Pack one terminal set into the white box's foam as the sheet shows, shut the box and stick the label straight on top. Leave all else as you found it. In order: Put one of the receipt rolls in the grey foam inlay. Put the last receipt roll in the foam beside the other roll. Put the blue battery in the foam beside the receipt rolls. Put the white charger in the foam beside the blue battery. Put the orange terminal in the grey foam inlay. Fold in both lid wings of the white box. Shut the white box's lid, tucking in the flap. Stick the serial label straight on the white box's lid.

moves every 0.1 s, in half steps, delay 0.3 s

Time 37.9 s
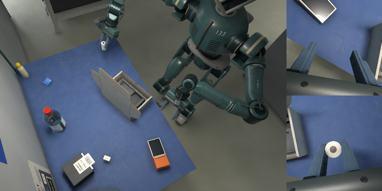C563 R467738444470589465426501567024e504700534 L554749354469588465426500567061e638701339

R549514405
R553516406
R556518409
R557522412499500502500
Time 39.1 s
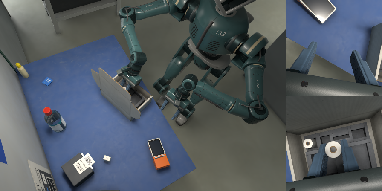C563 R498756384469589465426501567024e499712477 L554749354469588465426500567061e638701339

hold
hold
hold
R501514498
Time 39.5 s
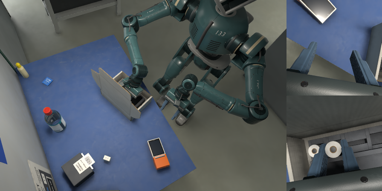C563 R499768377469588465426500567024e502717470 L554749354469588465426500567061e638701339

R501526498498500499500
R503530499
R500526500
R500524500
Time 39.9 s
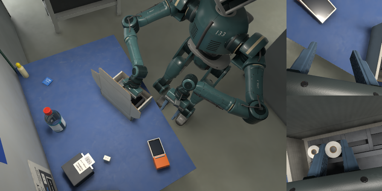C563 R499770376469588464425500567024e503718470 L554749354469588465426500567061e638701339

R500522500
R500514500
hold
hold
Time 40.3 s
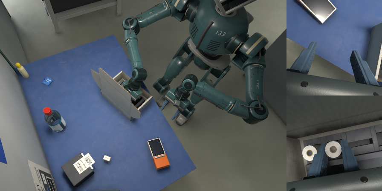C563 R499775376469588464425501567024e504721470 L554749354469588465426500567061e638701339

R500500500500500500510 L508506463502486501500
R500500500500500500505 L517514423502472501500
L525518407501464503500
L531518407501464503500
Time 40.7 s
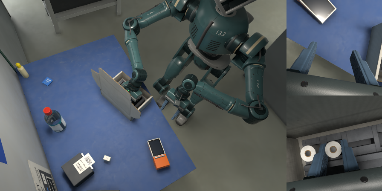C563 R499777376469588464425501567024e504722470 L554749353469588465425500566061e638701339

R500494500 L537518407502464501500
R500484500 L544520405502464501500
R502456501501502498500 L551522410500464500500e532498498
R506430502499504497500 L556520413498466499500
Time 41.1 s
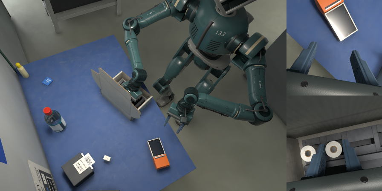C563 R499777376469588464425501567029e504722470 L560753333478589460411498545061e644703338

R522428503492514493500 L560518417498466499500
R541440503487522487500 L565522419499466497500
R551454505486528485500 L570520422499468497500
R553462505484530484500 L570518431499470497500
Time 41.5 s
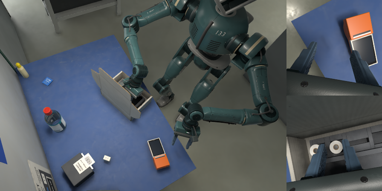C563 R500766377469588463427503569029e503718470 L571757314490589455402498519061e651703338

R552466507482530484500 L544510458498480499500
R550466508482530484540e500500500 L515504486
R545468511483528482540 L500500500
R540468511485528482538
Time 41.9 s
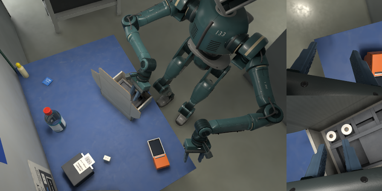C563 R511756378471587460444519581029e502717470 L585761298502589454400500496061e657705338

R536470512485530482500
R533472513485528482500
R528474516485528480500
R524476516485528480500
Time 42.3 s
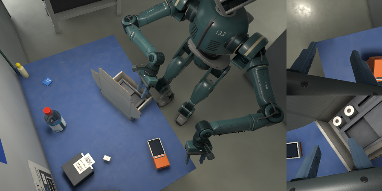C563 R521748380473585455467535587055e502718470 L586762297502588453400500495061e658705338

R521476518484528480500
R519478519484528480500
R515480520485528480500
R510482520487528481500
